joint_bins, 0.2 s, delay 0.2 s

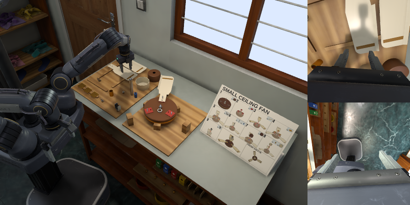R joints -4 7 15 90 -21 90 20, 395 -206 400, 0 0 -100, 0 -100 0, 110. L joints 32 46 -68 87 48 57 39, 190 658 95, -1 1 -100, 58 82 0, 54. Torso joints 577. Base. Camera 948 -627 1201, -29 66 -69, 92 39 -1

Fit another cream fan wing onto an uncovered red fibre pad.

128 128 128 128 128 128 128 255 157 133 134 112 134 135 131 124 128 128 128 128
